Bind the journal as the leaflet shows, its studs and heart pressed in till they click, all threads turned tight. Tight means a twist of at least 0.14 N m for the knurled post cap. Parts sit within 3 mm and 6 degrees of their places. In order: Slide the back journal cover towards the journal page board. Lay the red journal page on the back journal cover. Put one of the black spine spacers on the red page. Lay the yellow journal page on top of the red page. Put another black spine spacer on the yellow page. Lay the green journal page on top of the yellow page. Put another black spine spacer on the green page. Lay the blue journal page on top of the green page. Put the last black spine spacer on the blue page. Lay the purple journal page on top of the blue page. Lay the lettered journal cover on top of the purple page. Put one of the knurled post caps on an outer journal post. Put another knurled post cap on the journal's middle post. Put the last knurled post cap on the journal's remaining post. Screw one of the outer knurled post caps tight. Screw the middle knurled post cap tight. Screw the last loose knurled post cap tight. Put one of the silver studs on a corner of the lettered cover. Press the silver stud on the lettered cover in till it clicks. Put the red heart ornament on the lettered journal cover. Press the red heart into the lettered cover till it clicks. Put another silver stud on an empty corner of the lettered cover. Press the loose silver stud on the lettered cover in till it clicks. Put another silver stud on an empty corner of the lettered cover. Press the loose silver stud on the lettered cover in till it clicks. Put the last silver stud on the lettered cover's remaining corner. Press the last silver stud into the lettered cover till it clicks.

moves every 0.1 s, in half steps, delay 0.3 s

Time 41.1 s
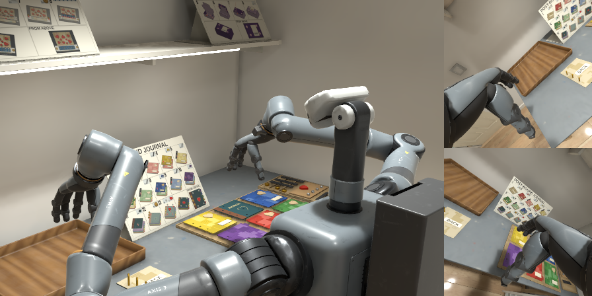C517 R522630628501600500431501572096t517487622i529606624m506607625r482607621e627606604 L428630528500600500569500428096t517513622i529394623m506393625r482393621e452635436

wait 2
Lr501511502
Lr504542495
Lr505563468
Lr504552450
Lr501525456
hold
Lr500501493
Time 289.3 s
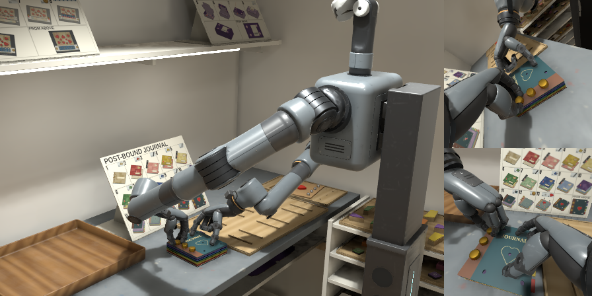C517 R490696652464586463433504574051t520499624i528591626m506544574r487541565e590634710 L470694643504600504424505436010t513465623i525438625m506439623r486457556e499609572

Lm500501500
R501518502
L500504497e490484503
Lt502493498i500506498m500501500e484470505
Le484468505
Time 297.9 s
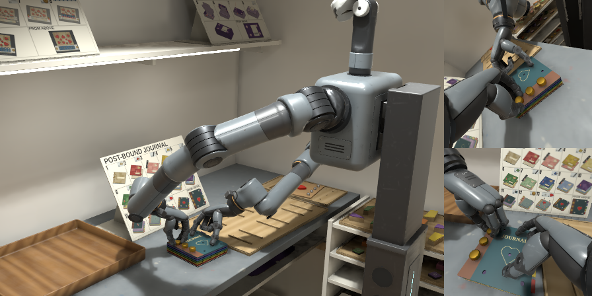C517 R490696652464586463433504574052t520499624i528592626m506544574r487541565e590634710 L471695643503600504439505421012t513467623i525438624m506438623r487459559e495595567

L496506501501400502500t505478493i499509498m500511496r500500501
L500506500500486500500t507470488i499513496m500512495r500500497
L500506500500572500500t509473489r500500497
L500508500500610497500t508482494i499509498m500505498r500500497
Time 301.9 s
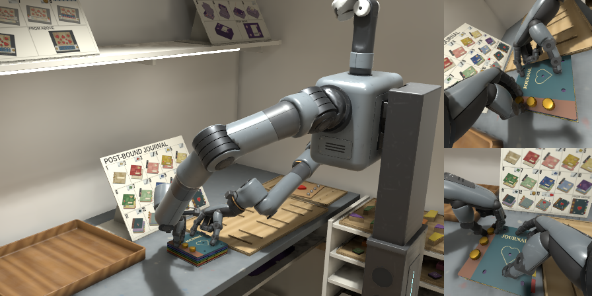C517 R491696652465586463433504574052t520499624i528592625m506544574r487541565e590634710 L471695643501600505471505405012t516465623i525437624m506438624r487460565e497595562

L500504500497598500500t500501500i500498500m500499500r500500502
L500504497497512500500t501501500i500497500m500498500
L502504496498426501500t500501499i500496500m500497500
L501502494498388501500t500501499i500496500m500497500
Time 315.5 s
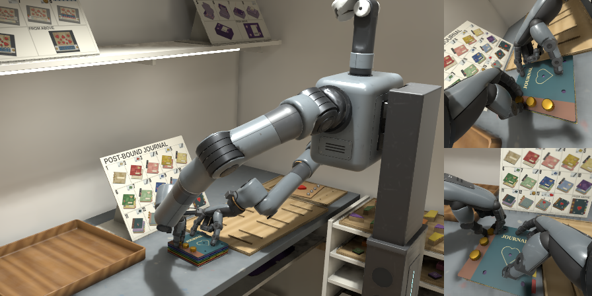C517 R491696652465586464433504574054t519498623i528593625m506544574r487541565e590634710 L471695643500600505475505403010t513463622i525437624m506437622r487460564e500599559

L503510500497610500500t501500500i500498500m500499500r500500502
L503510498496532498500i500497500m500498500
L503508498497440500500t499499499i500496501m500497500
L504508495498392501500t499499499i500495501m500497500
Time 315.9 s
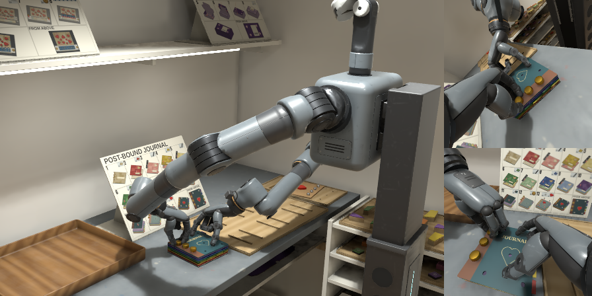C517 R491696652464586464433504574054t519497623i528592625m506544574r487541565e590634710 L471695643505600504410506457012t513467623i525438623m506438623r487460562e494603583

L503508498498380501500t501500499i501493501m500497500
L500508503498378501500i501491501
L498510504501380502500t504500501i500494503m500496502r500500503
L497512502501394502500i500498502
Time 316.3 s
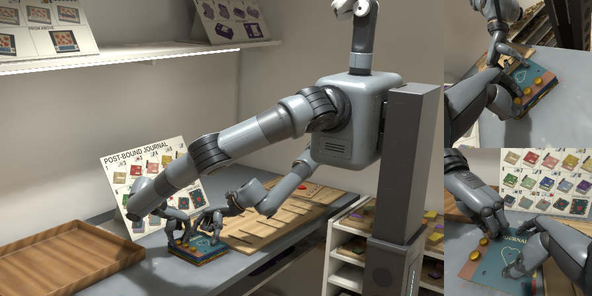C517 R491696652464586464433504574054t519498623i528593625m506544574r487541565e590634710 L472695642504600503427505432015t512468623i525439622m506434623r487460564e496602571

L496514501500406503500
L497516502501426502500t503502501i500501501
L498516501500486500500t505493499i500500501m500502500e497496502
L499514498499548498500t508478493i500506498m500509497r500500498e508534501
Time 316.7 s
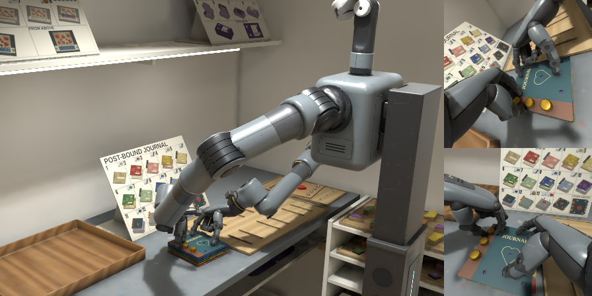C517 R491696652465586463433504574054t519498623i528593625m506544574r487541565e589634710 L472694643500600505503505400019t514469623i525436624m506431624r487460566e502596554

L499516496500584497500t509464485i499512495m500515494r500500497e505546514
L499516496500604497500t508462482i499515494m500514494e490542543
L500514497499616498500t507467484r500500497
L500512500499620498500t507470486m500511496r500500497
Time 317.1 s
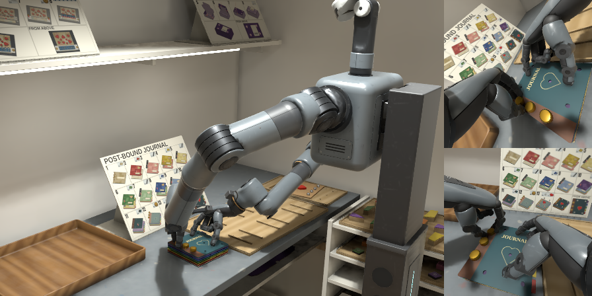C517 R491696652465586463433504574054t519498623i528593625m506544574r487541565e589634710 L472694643498600505514505401018t513470623i525437624m506433624r487460566e501593553

L502512499498602497500
L503510500496556498500t508471487i499513496m500510497r500500497
L505510496t508473488i499512497m500508497
Lt507475489i499511497m500507497r500499497
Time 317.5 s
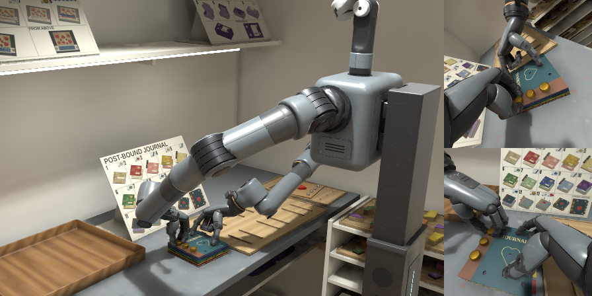C517 R491696652464586463433504574054t519497623i528592625m506544574r487541565e590634710 L471695643504600505431506428010t513464622i525438623m506437622r487460562e495602572

L505512496t506477491i499509497m500506497
L505512496498482501500t504486495i500506498m500504498r500500499
L505512496498438501500t501497500i500501500m500501500r500501501
L506510498498398501500t501500500i500499500m500499500
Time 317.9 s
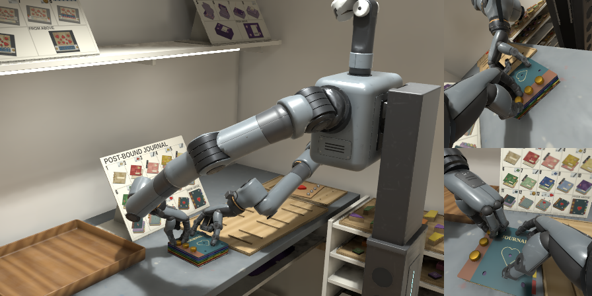C517 R491696652464586464433504574054t519497623i528592625m506544574r487541565e590634710 L471695643504600503421506439010t513464622i525438623m506437622r487459559e495602574

L503510498498382501500t501500500i500497501
R500516503 L502510499501384502500t506493499m500499501r500500507
L498510501501396502500t506483495i500500501m500506499r500500505
L497512502500404500500t507473490i499507498m500511497r500499501
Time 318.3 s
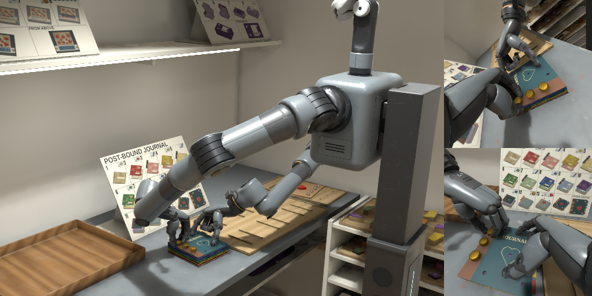C517 R491696652464586463433504574054t519498623i528593625m506544574r487541565e590634710 L472695643502600504461504408013t512467623i525440622m506435623r487460559e500598559

L497514502500456500500t510468486i499512497m500514495r500500497
L496514498500530500500t513470487i499509497m500511496r500500497
L496514495499578498500t512474490i499507498m500508497r500500497e512550506
L498514494500602497500t510478492i500505498m500504498e492546539
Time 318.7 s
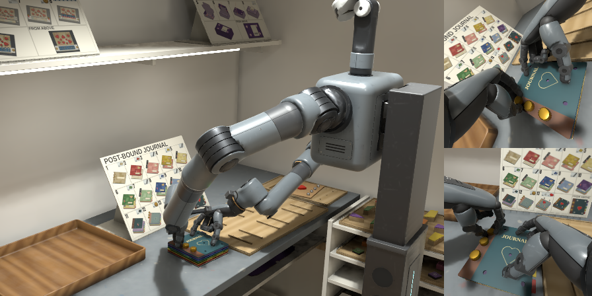C517 R491696652465586463433504574054t519498623i528594625m506544574r487541565e590634710 L473695643499600505530505405011t507465622i525440623m506436623r487459563e500591554

L500514497500616497500t505483494i500506498m500504498r500499497
L502514499499620498500t504485495i500506499m500503499
L503512500497620500500t502490497i500504499m500503499
L503512500497620500500t501496499i500501500m500501500r500500501
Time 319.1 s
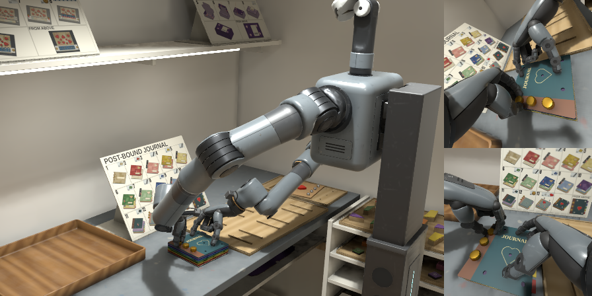C517 R491696652465586463433504574054t519498623i528593625m506544574r487541565e590634710 L471695643502600506471506404010t512464622i525437623m506437623r487459559e499600560

L502510499497598500500t501499500i500499500m500499500r500501502
L503508498497514500500t501499500i500497501
L503508498498426501500t500499499i500496501m500498500
L502508496498388501500t499499499i500495501m500497500
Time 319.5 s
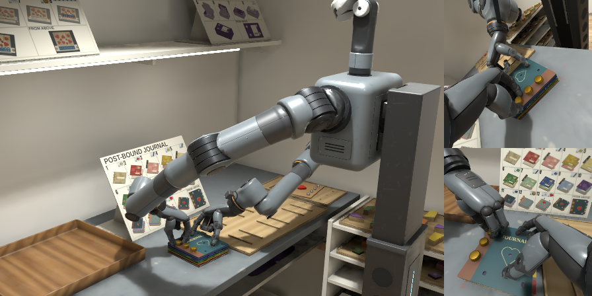C517 R491696652464586464433504574054t519497623i528593625m506544574r487541565e590634710 L471695643505600503408506461013t512467623i525438623m506437623r487459558e494603583

L502510499500380500500t502504499i501491501m500494500r500500501
L500512503500380500500t503508500i501488502m500494501r500500504
L498512504498382501500t505500501i500496502m500496502r500500507
L497514502500394503500i500501502m500497502
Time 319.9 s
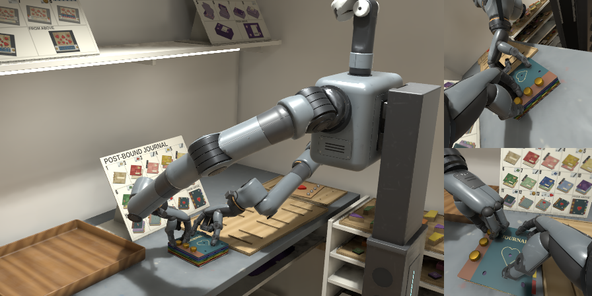C517 R491696652464586464433504574054t519497623i528593625m506544574r487541565e590634710 L472695642503600503430505429016t512468623i525438623m506434623r487460559e496602569

L496516501500406503500i499505502
L497516500500438500500t502500500i500501501
L499518498500506500500t504494499i500498501m500501500e503510500
L496518495499560498500t508478494i500503498m500508497r500500498e511542502
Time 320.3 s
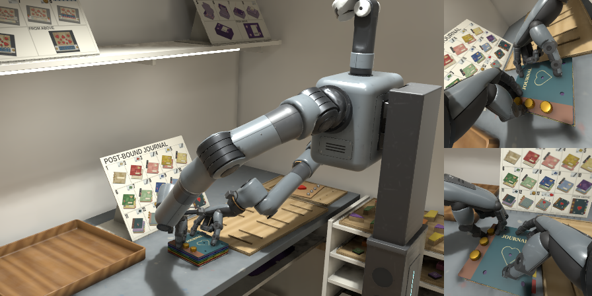C517 R491696652465586463433504574054t519498623i528594625m506544574r487541565e589634710 L472694643499600505515505401023t514472624i525436624m506429624r487460566e501593554

L498516494500592497500t508465487i499510496m500514495r500500497e501546522
L498516497500608497500t507461482i499516494m500516494
L497516500499616498500t507467484m500511496r500500497
L500514500499618498500t506470486m500511496r500500497
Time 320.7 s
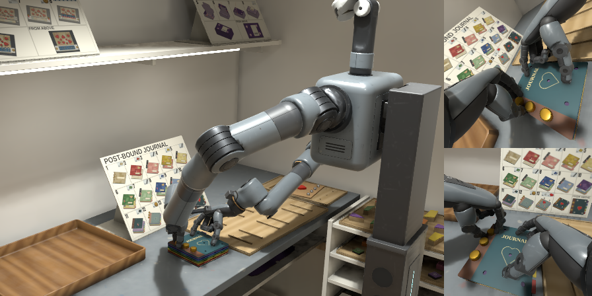C517 R491696652465586463433504574054t519498623i528593625m506544574r487541565e590634710 L472694643500600505501505400016t515468623i525437624m506434623r487460565e501596555

L500514500497620500500t503485495i499508498m500505498r500500499
L501512502497620500500t500500499i500499500m500499500r500500502
L502510499497560500500t500501500i500498500
L503510498498464501500t499500499i500497500m500498500
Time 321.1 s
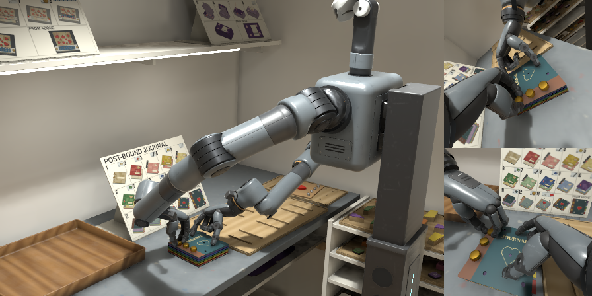C517 R491696652465586463433504574054t519497623i528593625m506544574r487541565e590634710 L471695643504600505425506434010t515464622i525438623m506437622r487460562e495602575

L504508495498402501500t499500500i500495501m500497500
L502508496498382501500m500497500
L501510502498378501500t501500500i501492502m500498500
L499512506500378503500t502502501i501491503m500496502r500500503
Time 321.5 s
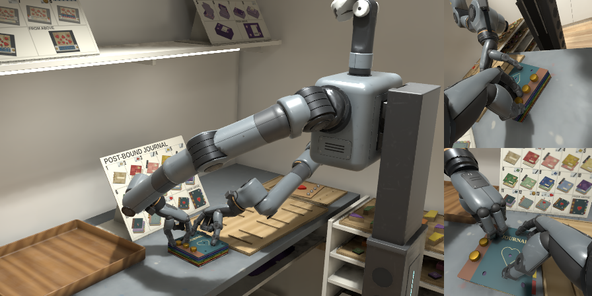C517 R491696652464586463433504574054t519497623i528592625m506544574r487541565e590634710 L472695643505600502411505455014t514468623i525439622m506436622r487460564e494603579

L498512504501386502500i500496503m500496502
L497514502501396502500i500497503m500496502
L497516502501416502500t503494499i500497501m500501500
L497518500500486500500t506478493i500503499m500509498r500500497e498498501
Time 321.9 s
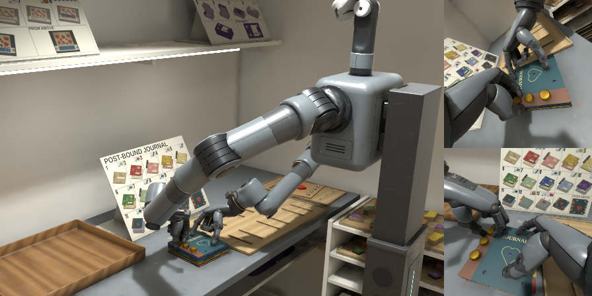C517 R491696652465586463433504574054t519498623i528594625m506544574r487541565e590634710 L473695643501600504478504403017t514469623i525438622m506432622r487460565e500598557

L498516497499558498500t510465485i499510496m500516494
L498516497500598497500t510462483i499513496m500515495r500500497
L500516497500614497500i499515495m500511496r500500497
L502516499499618498500t508470486i499516495r500500497
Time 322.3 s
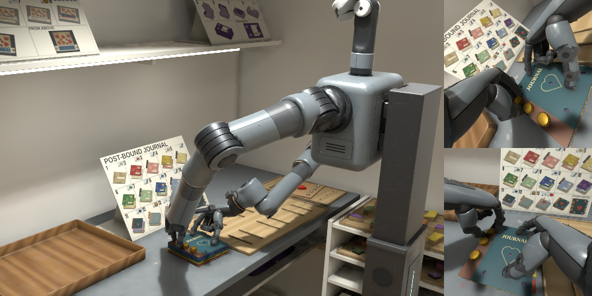C517 R491696652465586463433504574054t519498623i528594625m506544574r487541565e590634710 L472695643499600505518505402016t512468623i525437623m506435623r487459565e501594554

L502516499497618500500i499515495m500509496r500500497
L503514498497584500500t507472488i499514496m500508497r500500497
L504514495497538500500t507475489i499512496m500506497
Lt507477491i499511497m500504498r500499497
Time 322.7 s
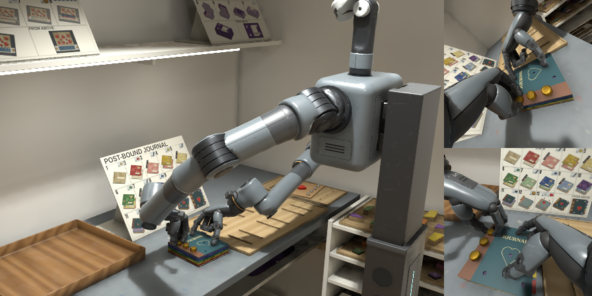C517 R491696652465586464433504574054t519497623i528593625m506544574r487541565e590634710 L471695643503600505440506420010t513464622i525437623m506439622r487459562e496601570

Lt506479492i499509498m500504499
Lt505482494i499508498m500503499
Lt502492497i500504499m500502499r500500501
Lt500500499i500499500m500500499r500501501
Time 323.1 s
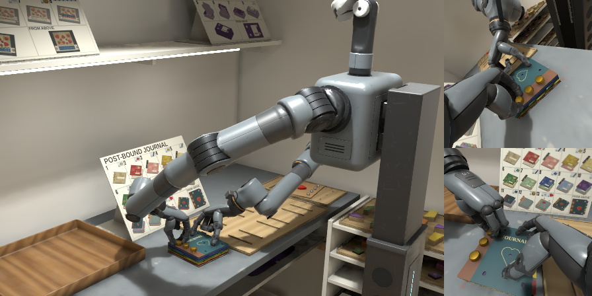C517 R491696652464586464433504574054t519497623i528592625m506544574r487541565e590635710 L471695643505600504421506440010t513464622i525437623m506438622r487459558e495602575

Lt500501500m500499500
Lt501501500i500497500m500498500
Lt501501500i500496501m500498500
Lt501502500i501494501m500496500
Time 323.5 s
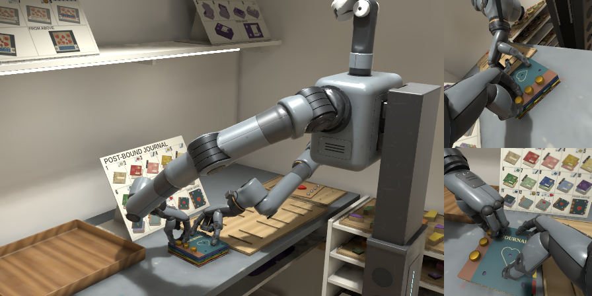C517 R491696652464586463433504574054t519497623i528593625m506544574r487541565e590635710 L471695643505600504421506440013t512467622i525437623m506437622r487459559e495602574

L500512497t503509501i501489502m500492502r500500504
Lt505510501i501486502m500492502r500501506
Lt504507501i501484503m500495502
Lt502501501m500497502r500500504
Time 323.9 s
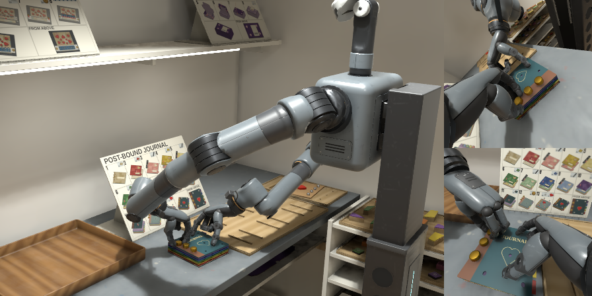C517 R491696652465586463433504574054t519497623i528593625m506544574r487541565e590634710 L472695642505600504420506440020t513470623i525436622m506432623r487460559e495602574

L501510502498478501500t500499500i501488502
L501510502498448501500
L500510500498430501500t500499500i501491501
L499510498498424501500i500495501
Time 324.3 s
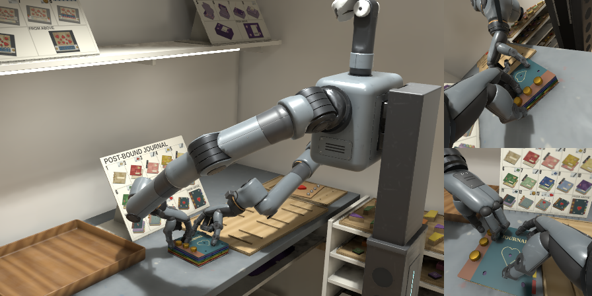C517 R491696652465586463433504574054t519497623i528593625m506544574r487541565e590634710 L472695642505600504424506435032t516476624i526427624m506429624r487460565e495602572

L497512500500424503500i500499500
L494516499500424503500t500499500i500496500r500500501
L494516499498444501500t500495500i500504500m500504501
L493516498498474501500i500505500
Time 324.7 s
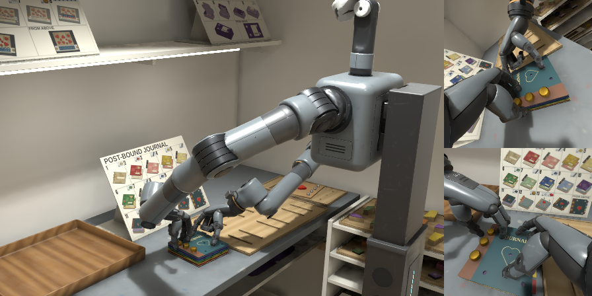C517 R491696652465586463433504574054t519498623i528593625m506544574r487541565e590634710 L473695642503600505460506408035t516476624i527419625m506428624r487460566e498600562

hold
Lt501495499i499506499m500505500
Lt501494499i499507499m500505500
Lm500505500
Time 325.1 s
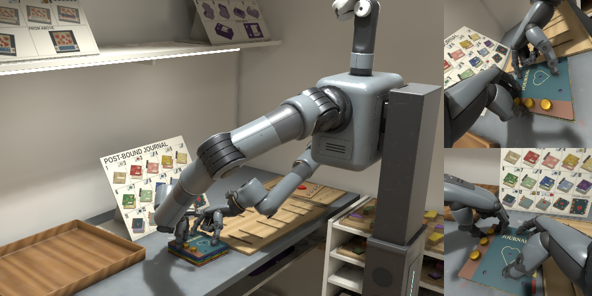C517 R491696652465586463433504574054t519498623i528593625m506544574r487541565e590634710 L473694643501600507490507401031t516474624i526423625m506431625r487460567e502597554

Lt501496500i500505500m500505500
L495516496497498500500i500504500m500505500
Lt500496500i500504500m500500501
Lt500495500i500505500m500499500
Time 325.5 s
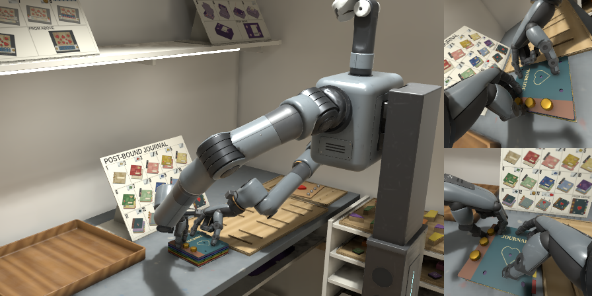C517 R491696652465586463433504574054t519498623i528593625m506544574r487541565e590634710 L473694643500600506490506401024t516471624i526428624m506434624r487460567e502597555

Lt500494500
Lt500499500i499506500
Li499507499
Li499508499
Li499508499
hold
Li499508499
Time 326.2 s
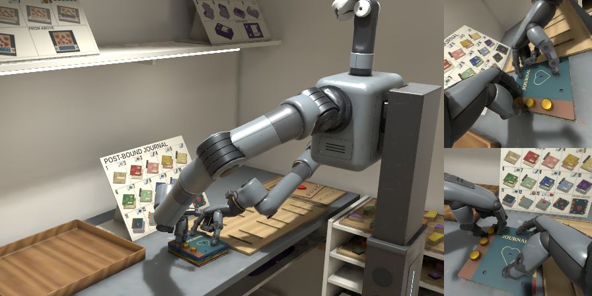C517 R491696652465586463433504574054t519498623i528593625m506544574r487541565e590634710 L473694643501600506491506401022t516471624i525432625m506434625r487460567e502597555

Li499508499
Li499509499
Lt501498499i499509499
Li499510499
Li499511498
Li499512498
Li499512498
Li499512498
Lt501495499i499508498m500501500
Lt502480494i499514494m500508497r500500498
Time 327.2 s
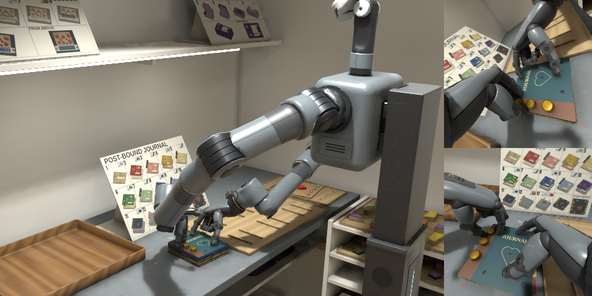C517 R491696652465586463433504574054t519498623i528593625m506544574r487541565e590634710 L473694644501600507491507401022t516473624i525436627m506434625r487460567e502597555

Lt504467487i498521491m500514494r500500497
Lt506461482i498524489m500516492
Li498521491r500500497
L495518494496518501500t509464483i498521491m500514494r500500497
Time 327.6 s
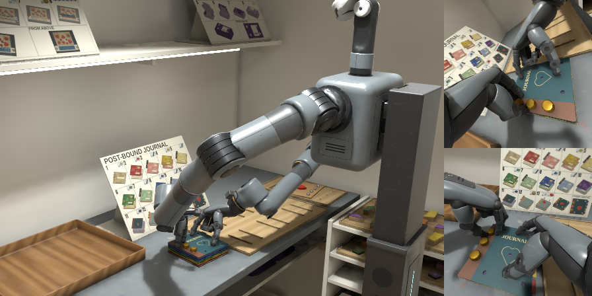C517 R491696652465586463433504574054t519498623i528593625m506544574r487541565e590634710 L473694643501600507491507401014t515470623i524442625m506437623r487460566e502597555

L495518494497546500500t510464483
L495518494497562500500r500500497
L494518495498566501500t508466484
L494518495498566501500
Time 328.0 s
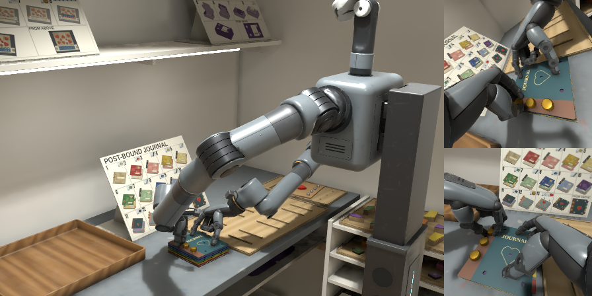C517 R491696652465586463433504574054t519498623i528593625m506544574r487541565e590634710 L473694643501600506485506401010t513468622i524443625m506439623r487460562e501597556

L496518495498566501500r500499498
L496518495497568502500
L496518495497566502500
L496518495498548501500t505466484r500499498
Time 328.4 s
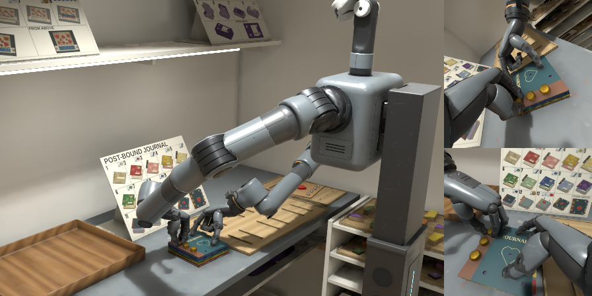C517 R491696652465586463433504574054t519498623i528593625m506544574r487541565e590634710 L472694643504600505437507422009t516467623i524444625m506440623r487460559e496602569

hold
L498516497497506502500
hold
Lt505469487i499518492m500512494r500499500
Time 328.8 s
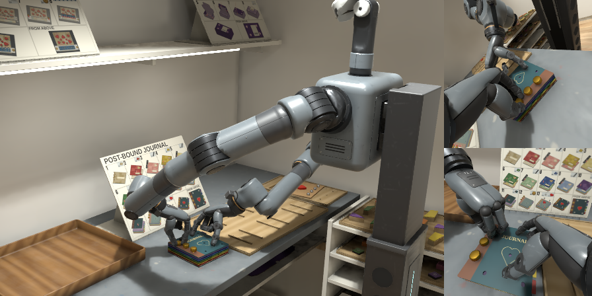C517 R491696652465586463433504574054t519497623i528593625m506544574r487541565e590634710 L472695643506600504412507453009t516467623i524444625m506440623r487458557e494603579

Lt502485496i499508497m500506498
Lt500501500i500499500m500500501r500501500
L498516497m500499500r500501500
Lt500501499i500497500m500498499
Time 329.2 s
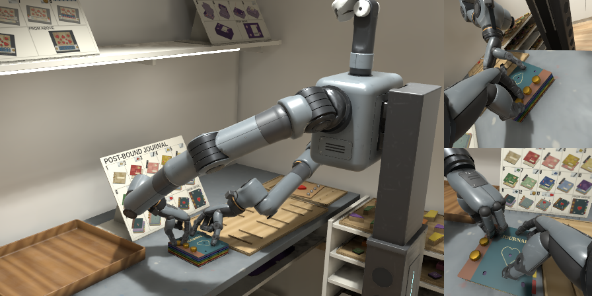C517 R491696652465586463433504574054t519497623i528593625m506544574r487541565e590634710 L472695643505600502412506454009t515467623i524444625m506440623r486458556e494603579

Lt501501499i500496500m500498499
Lt501502500i501494501m500496500
Lt501508500i502483501m500489501r500501504
Lt501507501i502481501m500491501r500500506
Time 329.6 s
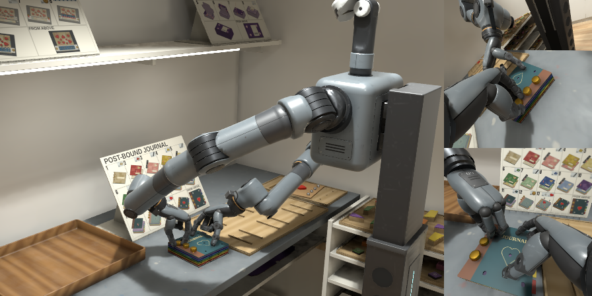C517 R491696652465586463433504574054t519497623i528593625m506544574r487541565e590634710 L472695642505600502412506454013t515470623i524444624m506438623r487458556e494603579

Lt501504501i502480501m500494501r500500507
L498512501500498500500t501500501i501484502m500498502r500501506
L500512500498472501500m500498502r500501504
L500508500498438501500r500501503
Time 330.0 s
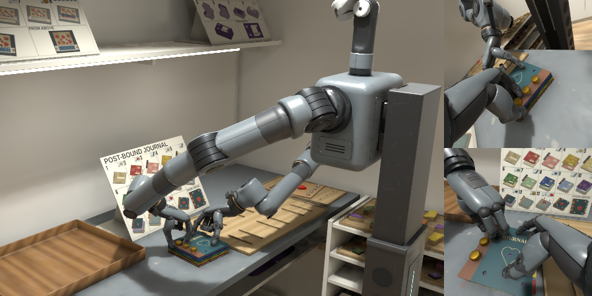C517 R491696652465586463433504574054t519497623i528593625m506544574r487541565e590634710 L472695642505600502412506454026t516476623i525437623m506430623r487459560e494603579

L499508498500416503500t500499500i500496501m500497502
L497510500500410503500i500500501
L494512499498408501500i500503501
L494516499498410501500t500499500i500499500
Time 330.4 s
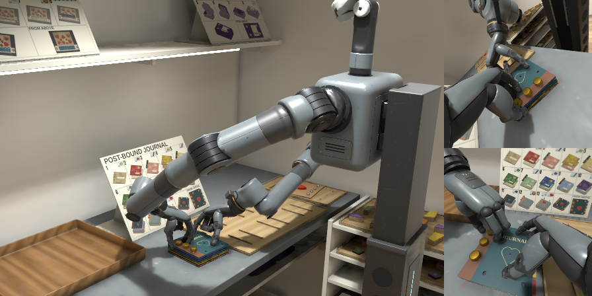C517 R491696652465586463433504574054t519498623i528593625m506544574r487541565e590634710 L473695642505600503428506430034t517476624i526422625m506429624r487460566e497601568

L494518499498436501500t500495500i500505500m500504501
L493518498498470501500i499507500m500505500
Li499506500
Lt501495500i499507500m500505500
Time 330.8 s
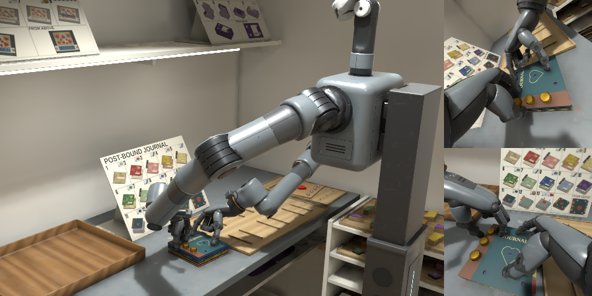C517 R491696652465586463433504574054t519498623i528594625m506544574r487541565e590634710 L473694643502600506478506403033t517476624i526424625m506428625r487460567e501598557

Lt501494499i499508499m500505500
L494518495i499508499m500505500
Lt500498499i499509499m500505500
Lt500499500m500501500
